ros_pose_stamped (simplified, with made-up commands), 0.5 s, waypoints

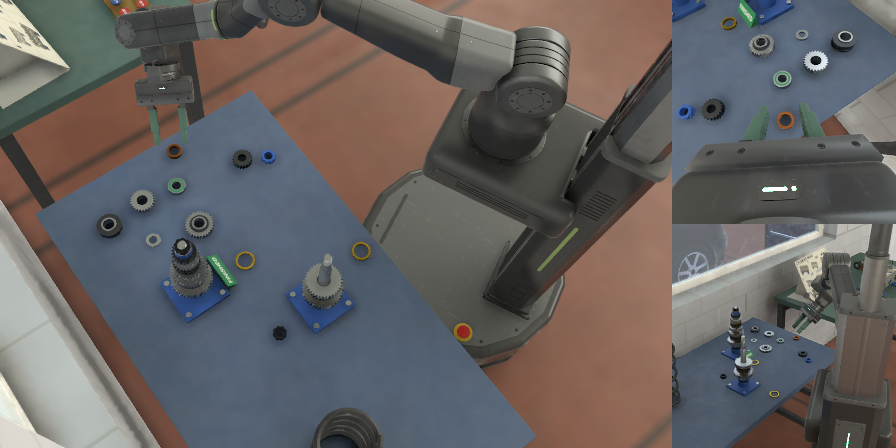R 659 278 59, -41 58 -71, 82 57 0, 43. Base. Camera 85 864 1397, 13 -39 -91, -89 -46 7
pose: {position: {x: 0.6586, y: 0.2780, z: 0.0585}, orientation: {x: -0.427, y: -0.818, z: -0.176, w: 0.341}}
gripper: {position: 0.0431}
base: {forward: 0.0000, left: 0.0000, turn_left: 0.000}

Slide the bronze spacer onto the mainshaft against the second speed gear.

pose: {position: {x: 0.6570, y: 0.2789, z: 0.0177}, orientation: {x: -0.428, y: -0.819, z: -0.177, w: 0.339}}
